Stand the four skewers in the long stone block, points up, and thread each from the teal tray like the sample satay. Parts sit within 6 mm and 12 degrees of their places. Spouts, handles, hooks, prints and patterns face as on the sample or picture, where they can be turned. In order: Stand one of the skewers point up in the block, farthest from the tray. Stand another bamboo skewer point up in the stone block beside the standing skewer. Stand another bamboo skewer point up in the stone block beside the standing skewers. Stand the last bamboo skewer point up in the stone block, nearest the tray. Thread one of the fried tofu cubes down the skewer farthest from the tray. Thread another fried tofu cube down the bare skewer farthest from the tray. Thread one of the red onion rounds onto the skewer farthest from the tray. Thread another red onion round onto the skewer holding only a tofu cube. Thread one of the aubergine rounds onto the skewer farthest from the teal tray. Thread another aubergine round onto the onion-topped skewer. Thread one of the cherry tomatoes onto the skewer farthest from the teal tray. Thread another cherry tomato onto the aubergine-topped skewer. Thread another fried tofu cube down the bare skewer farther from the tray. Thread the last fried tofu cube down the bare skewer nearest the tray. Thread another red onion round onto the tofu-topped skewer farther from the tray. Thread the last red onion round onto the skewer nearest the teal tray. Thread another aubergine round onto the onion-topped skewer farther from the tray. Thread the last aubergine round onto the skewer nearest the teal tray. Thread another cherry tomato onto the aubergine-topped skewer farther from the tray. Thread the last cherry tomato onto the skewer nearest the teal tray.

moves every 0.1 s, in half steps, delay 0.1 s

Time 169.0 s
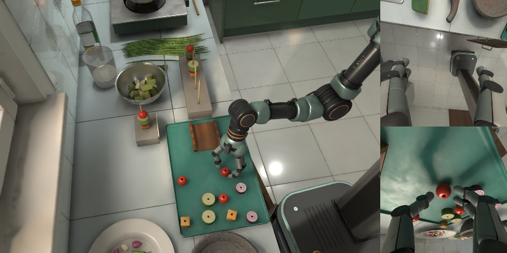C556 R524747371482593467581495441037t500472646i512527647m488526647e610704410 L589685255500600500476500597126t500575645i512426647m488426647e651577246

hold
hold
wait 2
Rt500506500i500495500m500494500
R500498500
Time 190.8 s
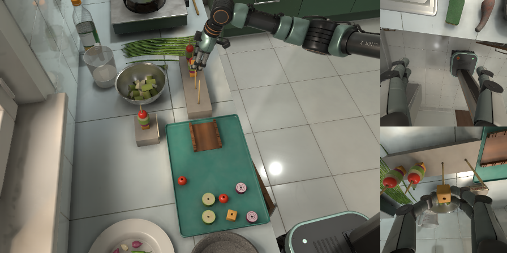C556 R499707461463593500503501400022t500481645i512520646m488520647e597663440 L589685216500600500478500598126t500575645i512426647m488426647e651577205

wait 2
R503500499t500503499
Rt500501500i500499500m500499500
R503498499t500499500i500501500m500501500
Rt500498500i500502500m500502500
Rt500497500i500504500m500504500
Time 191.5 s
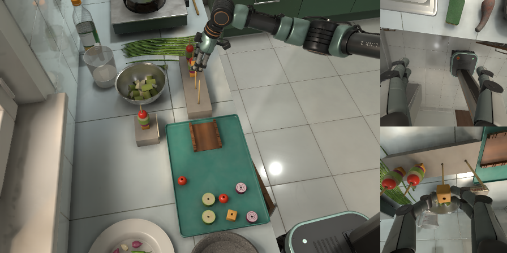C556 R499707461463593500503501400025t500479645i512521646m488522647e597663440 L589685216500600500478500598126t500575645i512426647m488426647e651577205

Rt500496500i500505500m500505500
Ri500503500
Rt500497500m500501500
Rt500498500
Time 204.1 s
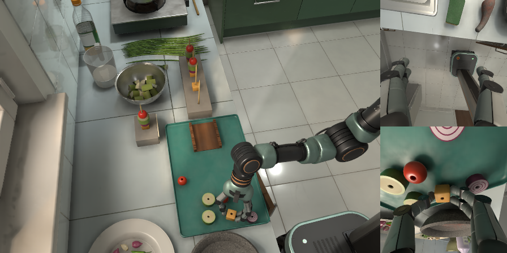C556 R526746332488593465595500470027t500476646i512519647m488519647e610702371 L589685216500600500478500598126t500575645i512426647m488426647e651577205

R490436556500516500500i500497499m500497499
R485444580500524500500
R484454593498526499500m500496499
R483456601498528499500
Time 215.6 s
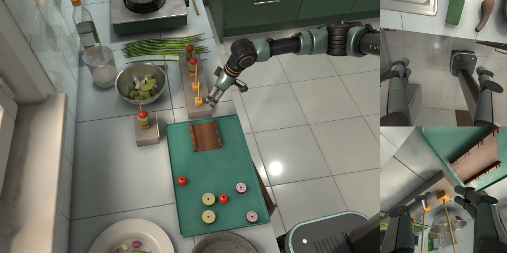C556 R517728435463593501460485410041t500470645i512529647m488528647e616670446 L589685216500600500478500598126t500575645i512426647m488426647e651577205

R526506398503480497500
R525508396503478499500
R526506398503478499500
R528506397503478499500
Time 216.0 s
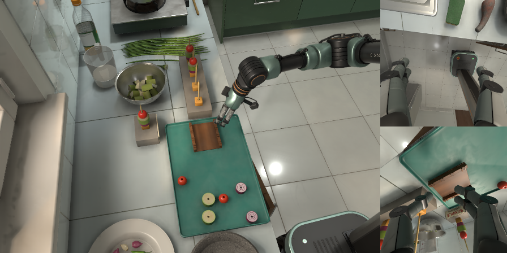C556 R523730411465593497477488404041t500470645i512529647m488528647e619681438 L589685216500600500478500598126t500575645i512426647m488426647e651577205

R527506395503478497500
R526506398503478497500
R526506398503478499500
R526508398503480499500
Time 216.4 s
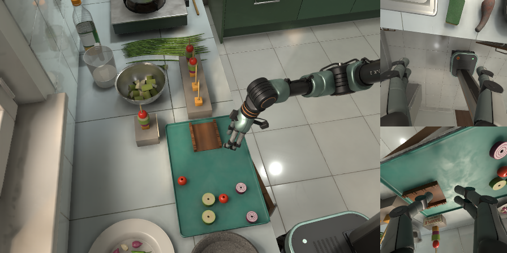C556 R529732388467594493493490401041t500470645i512529647m488528647e620697419 L589685216500600500478500598126t500575645i512426647m488426647e651577205

R527508396503480499500
R526508398503478499500
R525514400503478499500
R525522406503480499500
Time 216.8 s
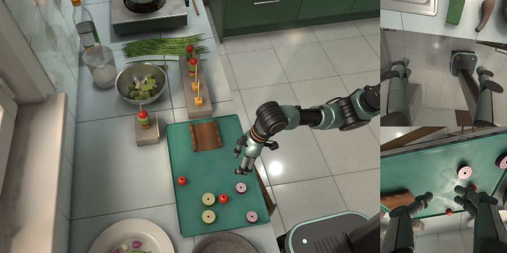C556 R534734365469594490509493401041t500470645i512529647m488529647e624707391 L589685216500600500478500598126t500575645i512426647m488426647e651577205

R517530436503486499500
R512536466501492498500
R506524490
hold
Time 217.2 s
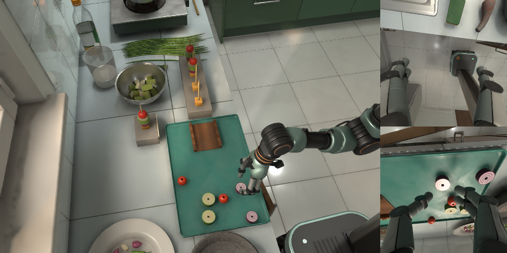C556 R537741355471595489516494402041t500470645i512529647m488529647e628708379 L589685216500600500478500598126t500575645i512426647m488426647e651577205

hold
hold
hold
hold
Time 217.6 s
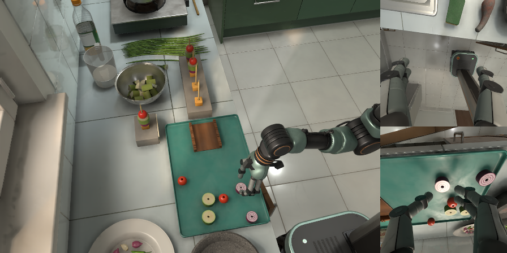C556 R537741355471595489516494402041t500470645i512529647m488529647e628708379 L589685216500600500478500598126t500575645i512426647m488426647e651577205

R499498504
hold
hold
R501500503
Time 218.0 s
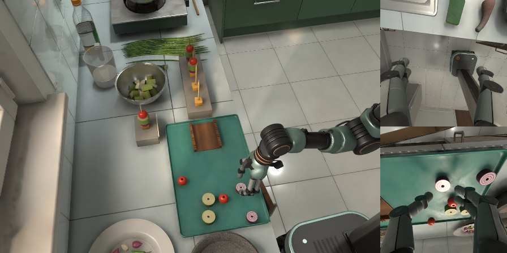C556 R536741356471595489516494401041t500470645i512529647m488529647e628708379 L589685216500600500478500598126t500575645i512426647m488426647e651577205

hold
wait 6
R502514501
R502530501
R501536503
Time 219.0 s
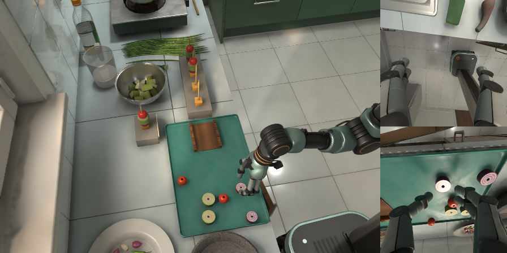C556 R536743356471595489516494401041t500470645i512529647m488529647e629708380 L589685216500600500478500598126t500575645i512426647m488426647e651577205

R501532503
R502520501
hold
hold
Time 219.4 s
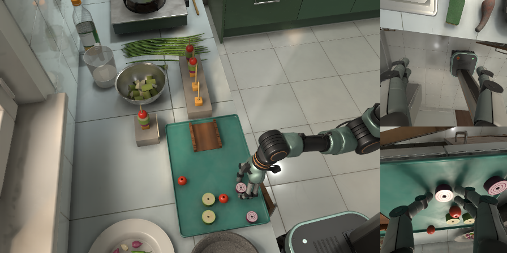C556 R536749356471595489516494401042t500470645i512529647m488529647e630708380 L589685216500600500478500598126t500575645i512426647m488426647e651577205

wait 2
Rt500505500i500495500m500495500
hold
R501500503499500502500t500505500i500495500m500495500
Rt500505500i500495500m500495500
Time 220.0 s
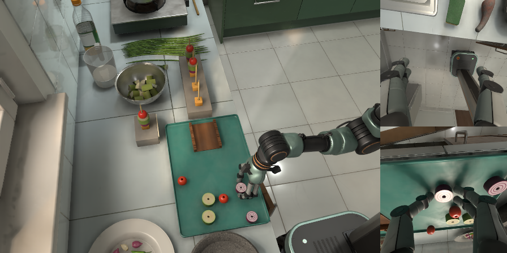C556 R536749356470595489516494401034t500474645i512525646m488525647e630708380 L589685216500600500478500598126t500575645i512426647m488426647e651577205

Rt500505500i500495500m500495500
R501496503t500499500i500495500m500499500
R500476504t500502499i500499499m500498499
R497452507t500506498i500498499m500496498
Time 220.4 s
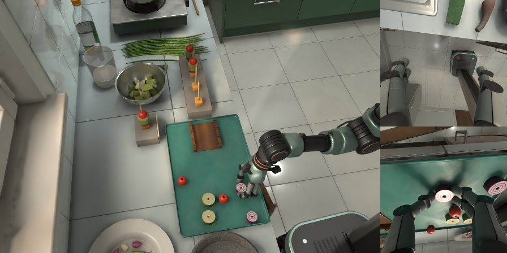C556 R536748356470595489516493401031t500475646i512522647m488523647e629708380 L589685216500600500478500598126t500575645i512426647m488426647e651577205

R491438529500502500500t500509498i500498499m500495499
R485434554500506500500i500496499
R478442577500508500500t500506498m500495499
R472450592500508500500
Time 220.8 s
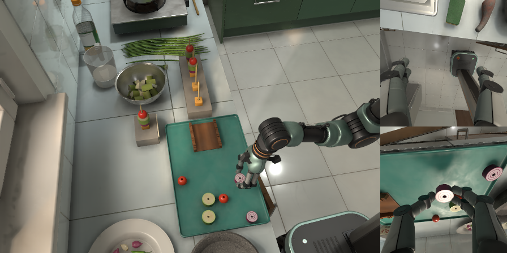C556 R534737362470595490514494401029t500477645i512523646m488523647e625707387 L589685216500600500478500598126t500575645i512426647m488426647e651577205

R469454598498508499500
R471456594498508499500
R468454595500508500500
R470454591500508500500
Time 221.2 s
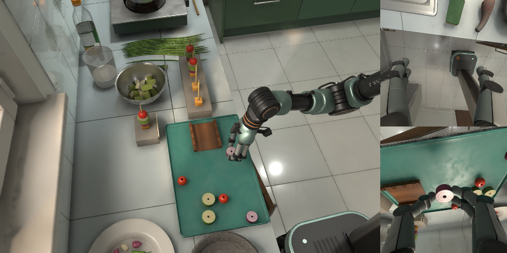C556 R527727382469595491508493401029t500477645i512523646m488523647e616698413 L589685216500600500478500598126t500575645i512426647m488426647e651577205

R472454592500508500500
R470454596500508500500
R471456594500508500500
R471456594502510501500
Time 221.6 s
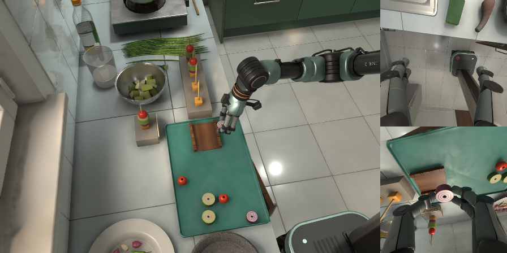C556 R520717402469595493502493400029t500477645i512523646m488523647e610683432 L589685216500600500478500598126t500575645i512426647m488426647e651577205

R472454592501510503500
R472454592499508502500
R471454594500508500500
R471456594502508501500
